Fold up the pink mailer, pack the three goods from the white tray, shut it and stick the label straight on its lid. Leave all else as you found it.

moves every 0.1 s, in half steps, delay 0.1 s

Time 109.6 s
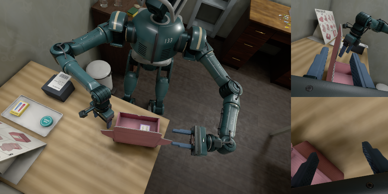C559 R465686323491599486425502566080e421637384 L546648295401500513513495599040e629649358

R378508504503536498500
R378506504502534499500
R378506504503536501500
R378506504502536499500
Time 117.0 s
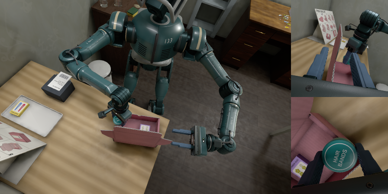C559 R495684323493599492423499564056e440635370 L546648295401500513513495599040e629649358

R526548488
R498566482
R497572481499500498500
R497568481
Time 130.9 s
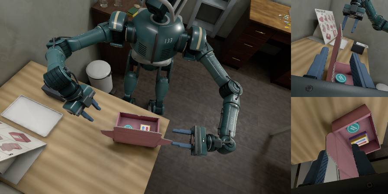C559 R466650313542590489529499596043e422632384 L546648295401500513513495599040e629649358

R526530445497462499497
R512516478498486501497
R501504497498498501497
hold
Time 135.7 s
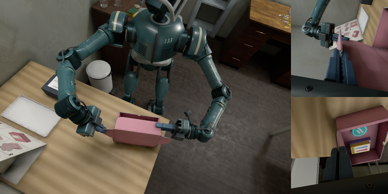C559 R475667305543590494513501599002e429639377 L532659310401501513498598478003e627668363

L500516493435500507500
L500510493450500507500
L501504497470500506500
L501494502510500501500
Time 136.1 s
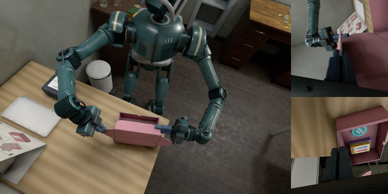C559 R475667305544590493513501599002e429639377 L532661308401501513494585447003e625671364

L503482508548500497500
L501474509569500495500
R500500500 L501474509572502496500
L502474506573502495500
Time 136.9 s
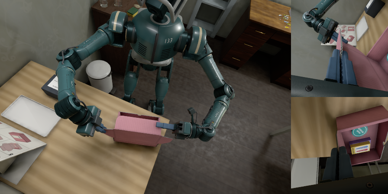C559 R475667305543590494513500599002e430639377 L532652309401501513505593536007e630662362

L502498499518502498500
L500502500503500501500
hold
hold
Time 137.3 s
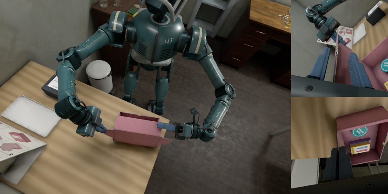C559 R475667305543590494513500599002e430638377 L532652309401500513506590544040e630661362

L504500499
L527500497502500499500
L550498493504500499500
L562496492504500499500
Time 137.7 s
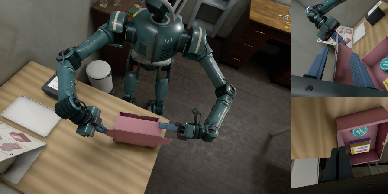C559 R475667305543590494513500599002e430638377 L537652308401500513506589545040e632660363

L561498491500502500496
L545500496479514494500
L531504503456528488500
L522504504444534484500
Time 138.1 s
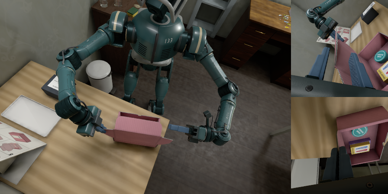C559 R475667305543590494513500599002e430638377 L546652307402504519511593536036e634659364

L522508504442534486500
L524508503442534486500
L524508503442534486500
L524508501442534486500
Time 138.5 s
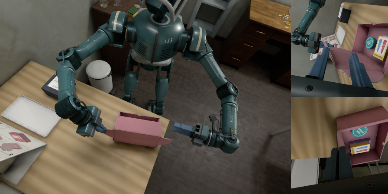C559 R475667305543590494513500599002e430638377 L552653308412529538525596485036e625651356

L523508499442534486500
L522506493442534486500
L517504489441534484500
L511502483441534484500
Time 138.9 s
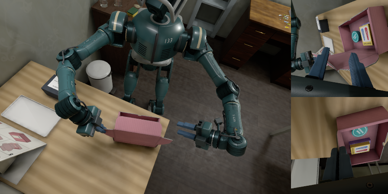C559 R475667305543590494513500599002e430638377 L556655307424550542525581447036e621645353

L502500482444534484500
L495498482444534484500
L492500481442534486500
L492498481442534486500e497472499
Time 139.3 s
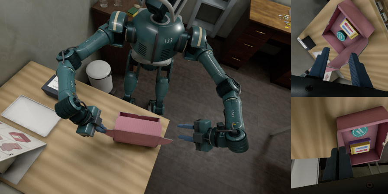C559 R475667305543590494513500599002e430638377 L556655303441574533514549414036e617637351

Re497496502 L491498479443534487500e504472502
L489496481443534487500e507482503
L489496481448532487500e508486504
L494498487466520492500
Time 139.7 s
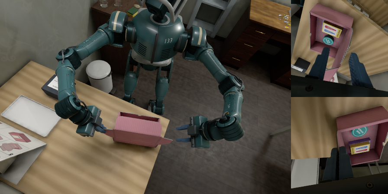C559 R475667305543590494513500599002e430638377 L554654299455589510490506401036e617632352

hold
hold
hold
L486532504497500499500
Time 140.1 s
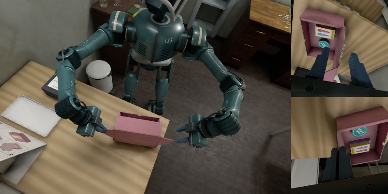C559 R475667305543590494513500599002e430638377 L554654298457590506487500401036e618631352

L472560509
L469568508497500499500
L474554505498500501496
L485532503
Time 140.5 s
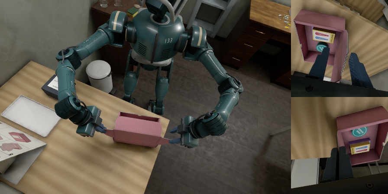C559 R475667305543590494513500599002e430638377 L549665299457590504487498401036e619636352

L493512500500500500496
L499500498500500500496
L500498500500500500496
L501498502500500500496
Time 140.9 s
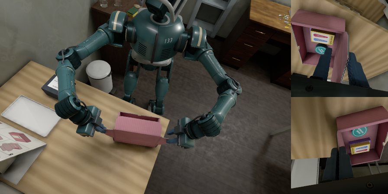C559 R475667305543590494513500599002e430638377 L548668299457590504487498401026e618638352

L500498500500500500496
L500500500500500500496
L500500500500502500496
L500500500500500500496
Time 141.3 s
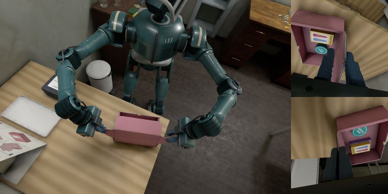C559 R475667305543590494513500599002e430638377 L548667299457590504487497401018e618638352

L500500500500500500496
L500500500500500500496
L500500500500500500496
L500500500500500500497
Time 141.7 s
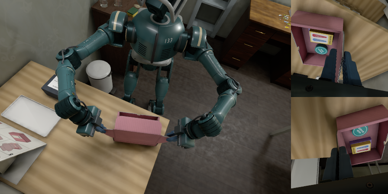C559 R475667305543590494513500599002e430638377 L548667299457590504486498401010e618638352

L500500500500500500497
hold
L500500500500500500497
hold
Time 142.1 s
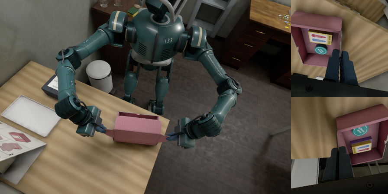C559 R475667305543590494513500599002e430638377 L548667299457590504486498401003e618638352

R499500503499504498500 L499500503500496500500
R503500512499524498500 L499500510499478503500
R507500524497546499500 L499502517499456503500
R509500528496556498500 L497502521499444503506
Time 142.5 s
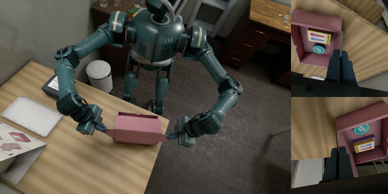C559 R475667307541590485529502596002e424639381 L548667301456590497502497400002e622639354

R511502524499558498500 L496502522502442503500
R514502517501558497500 L494504521502444503500
R516502516501556497500 L492504520501444502500
R516502516501556497500 L489504519501444502500
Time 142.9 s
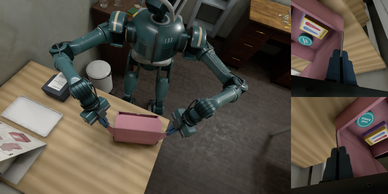C559 R478667312532589468566503575002e418639388 L547667305460589478543497410002e629639357

R517502515502558496500 L486506519502442503500
R519502511503558498500 L485506517502442503500
R520502508503558498500 L484506516503442501500
R522502507503556498500 L482506512503444501500
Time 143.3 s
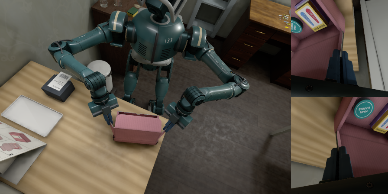C559 R481668314518589457591502542002e418638387 L544667309472589463576498435002e627637356

R522502507502556499500 L480508513504444502500
R522502504502556499500 L479508509504446502500
R521504503501556497500 L479508509501446502500
R521506506493548497500 L482512512495454503500
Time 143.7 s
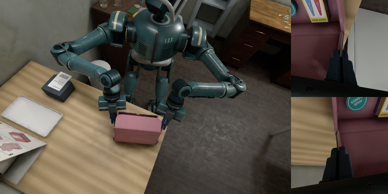C559 R485668316500588453600501502002e424636382 L541667311487588454596499472002e619635352

R517510511487538499500 L484516516487462506500
R515512512483534499500e517500486 L487518516484468506500
R513514513482530498500e512502489 L488520518483470507500
R510516515476518499500 L493522519478482507500
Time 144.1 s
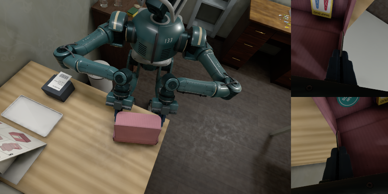C559 R489669318487581443597498476002e427636379 L538669314498581441600501497002e614636350

R506520520471508503500 L499528520472494504500
R504524521467502505500 L502530521469500504500
R504526521468500507500 L503532519467502505500
R503528519468498507500 L502534518467502505500
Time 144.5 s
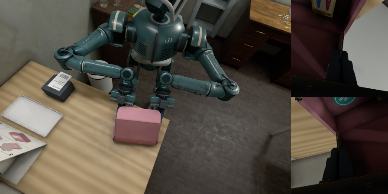C559 R489673322484567427596494473002e426639380 L538672319497567425600504500002e614638350

R504528517468498507500 L503534515469500504500e494510499
R502526513473500506500 L501530512473500503500e491498497
R507522510477500506500e509488489 L501526509478500503500e488490493
R506520508482500505500e525428476 L503524508482500502524e486480493
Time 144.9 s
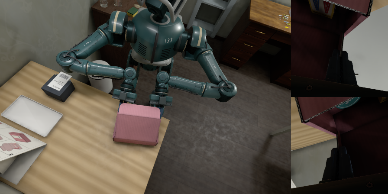C559 R490678326482546413596491475002e426644380 L539678322495545411600508498002e613640350

R501514504488500503500e524426479 L501518504489502502500e486482497
Re515458490
hold
hold
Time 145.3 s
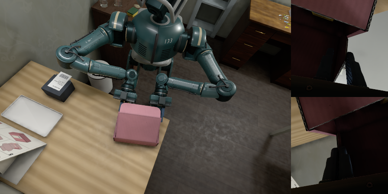C559 R490679327482541411597490476002e429634378 L539680323493541409600509497026e611638349

hold
L501500502
R499500498498500501500 L503504519
L506510537e485498496
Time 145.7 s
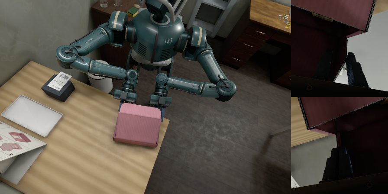C559 R490680327482541411597491476002e429634378 L539680324493541409600509497026e611638349

L506514549499500498500e478496493
L510512548499498496540e473494492
L536508529507498478540e487454499
L567500506516496456540e507408507
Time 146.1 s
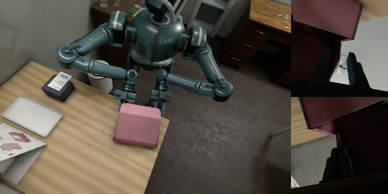C559 R490679327482541411597491476002e429634378 L543683333496543410600503497038e607634348

L588496495526496445540e522384522
L589494493532498447540e539402534
L581484492537502451532
L565470490542506455500
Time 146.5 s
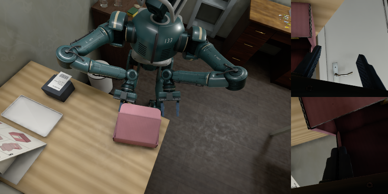C559 R490680327482541411597491476002e429634378 L560681332516558420594466493074e615614354

R500500500 L538452485547510462500
L512440482550514467500
L493434483553520475500
L483432485554524481500
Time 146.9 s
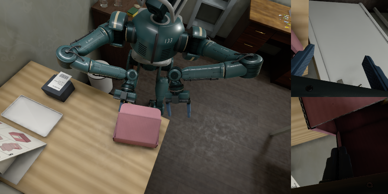C559 R490679327482541411597491476002e429634378 L565669328526577442581450469088e622604362

L479432487554530488500
L475434488556534494500
L461444488554538502500
L443458490552542509500
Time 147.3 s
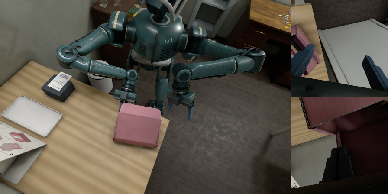C559 R490679327481541411597491476002e429634378 L559655325519594471567466434088e620601363

L427484495547544517500
L417506502544546523500e456528467
L414520504540548531500e465538468
L412522505535548539500
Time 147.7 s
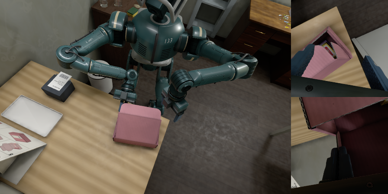C559 R490679327481541411597491476002e429634378 L542655325499600501543501409088e611607356

L412520505528548546500
L411518507524548554500
L412518505515546559500
L417516502509542561500
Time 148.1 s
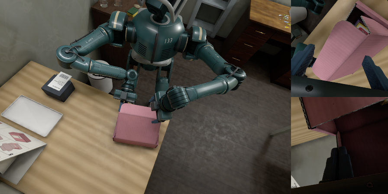C559 R490679327481541411597491476002e429634378 L524659327467591525504528404088e606620350

L443510502504528543500
hold
hold
hold
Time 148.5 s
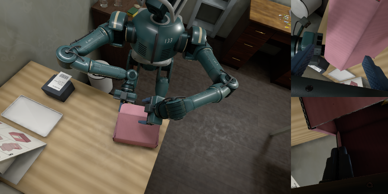C559 R490680327481541411597491476002e429634378 L517660327454583532487529405088e605627349

L500500500
L500500500
R500500500500500500490 L496504501
L491516501
L485524503500502500500
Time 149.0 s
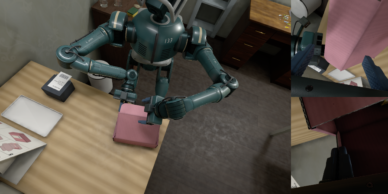C559 R490680327481541411597492476002e429634378 L516662327454583531487529405088e604627348

L483528504
R500500500500500500524 L485522503
hold
L497502499
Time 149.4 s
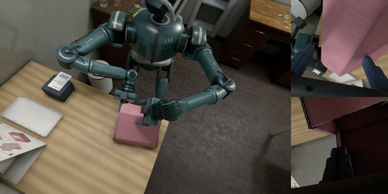C559 R490680327481541411597492476007e429634378 L513666328455583532486529405088e603629348

hold
hold
hold
R501502509
R503508529e508494494
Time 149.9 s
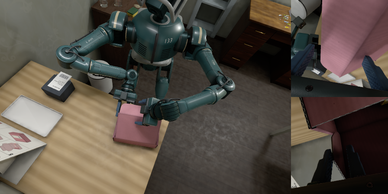C559 R490680327481541411597492476026e429634378 L513666328455583532486529405088e602629348

R507512546e517490489
R507512550e520492487
R487512545512500492504e491478511
R447512533536500478500e418456571
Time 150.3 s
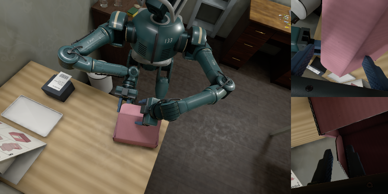C559 R491682336482542411597491476026e431631377 L513666328454583532486529405088e602629348

R415510528554500466500e369454635 L500502500500500500486
R407506533559500456500e365470676 L499508498491500501500
R413504543555500449500e390502688 L499512496481500503473
R419502559549502443500e416534695 L500516493471500503500
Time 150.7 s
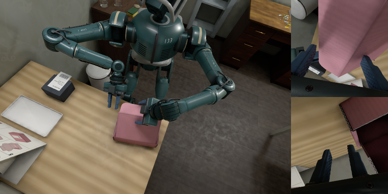C559 R475684343497574433592476470030e405626410 L513667327454584528486524404073e604629348

R422502574544504440500 L499518491464500504487
R423500583536506435500 L499522496463500506500
R423498583529510432500 L502524503464500504496
R421496584521516433500 L502526511466500503500
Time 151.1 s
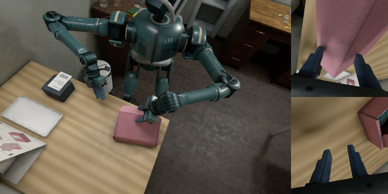C559 R458684358532583455573448456030e399640450 L513670326450587506486499401053e611628350

R420494582513520436500e549580653 L502526511469500504500
R418494579502522441500e567582640 L502520506478500503500
R415494578494526444500e581578622 L501512502
R411494576487530451500e590570606 L500504500497500499500
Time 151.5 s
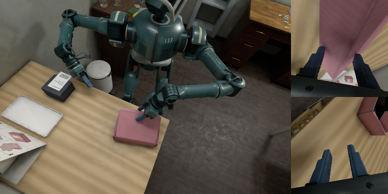C559 R444682373557567453541426446030e408653474 L513674329448585490486480403052e615628351

R410494574481532460500e595564588
R408492575472534468500e593540578
R406492575466536477500e580506569
R403494574461536488500e563482559
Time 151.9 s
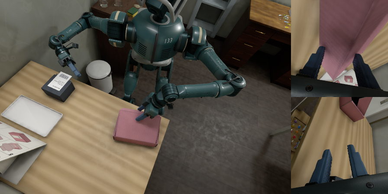C559 R425680389560539430504411454030e428665493 L513674329448585489486479403052e615628351

R402492573457534497500e544460548
R417514560455530508500e520454530
R438552544453528517500e508482512
R465558523465520516500e502508499
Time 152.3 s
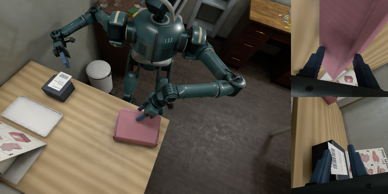C559 R405682406539509408494401488030e438659504 L513674329448585489486479403052e615628351

R486530507483510511500
R499506498
hold
hold
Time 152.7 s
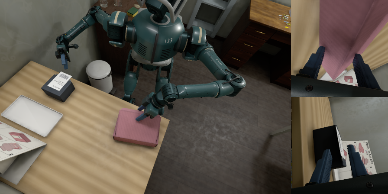C559 R402688408532500405501400500030e438660503 L513674329448585489486479403052e615628351

hold
R511500466e480486492 L501508502493502500497
R520500436e462476482 L503512508487502502492
R523500430e456476477 L503516508485502503500
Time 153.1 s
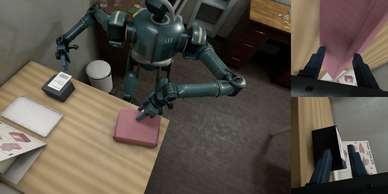C559 R403688403532500405501400500030e437659503 L513675329448584487485476404046e615628351

R519500446e465482480 L502516506487502502497
R511500469 L501516504488500501500
R504500488499500498470 L501516504489500502497
L501516504491500501500
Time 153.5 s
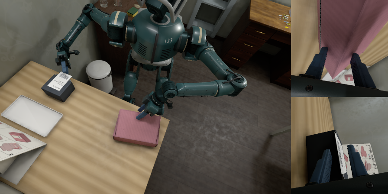C559 R406688394532500405500400500025e430656499 L514678331446581478485465407041e618629352

L501514504493500500497
L501514502493500500500
L501514502494500502496
L501514502496500501500
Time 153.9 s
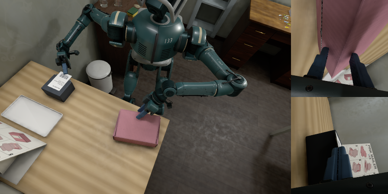C559 R406688394532500405500400501000e430656499 L514680331445580474486460409037e618630352

L501518502
L501520502509500496500
L502522503523500494500
L502526503533500492500
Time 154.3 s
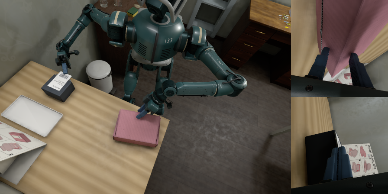C559 R406688394532499405500400501000e430656499 L514680331445580476486463408037e618630352

L501528504538500492509
L501530509547500491500
L503532515554500488521
L502532518550500488500
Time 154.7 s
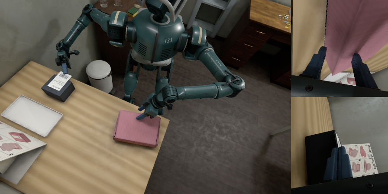C559 R406688394532499405500400501000e430656499 L514680332448585499485489402056e615632351

L502534518541500490500
L502538518529502493500
L502540518519502492500
hold
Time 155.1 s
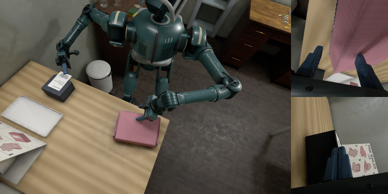C559 R406688394532499405500400501000e430656499 L514679333449585510485502401060e614633350

hold
L502528511507502493500
L503514505498502494495
L503508501491502497500
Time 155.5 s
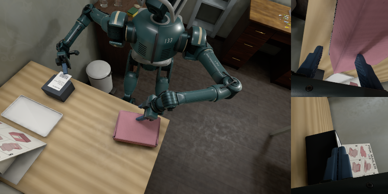C559 R406688394532499405500400501000e430656499 L514679333449586508485500401059e614633350

L501502494481502501492
L501498490472500502500
L498494489464500504495
L499496491463500506500
